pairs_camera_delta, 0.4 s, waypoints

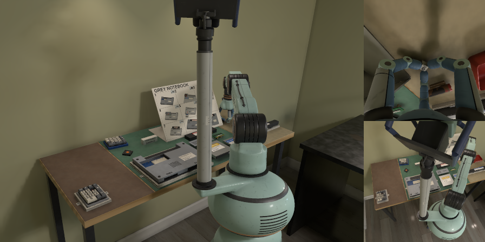R 280 2 1950, -3 92 39, 94 16 -31, 16, tips 0 -15 132, 15 7 133, -15 8 133. Base. Camera 1617, 3 -92 -39

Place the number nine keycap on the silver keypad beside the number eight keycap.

position x=+23 y=-38 z=-44 rotation rx=+2.0 ry=-2.8 rz=-0.9 grip=-15 thumb thumb_x=+0 thumb_y=+1 thumb_z=-1 index index_x=-4 index_y=-2 index_z=-3 middle middle_x=+5 middle_y=-2 middle_z=-2
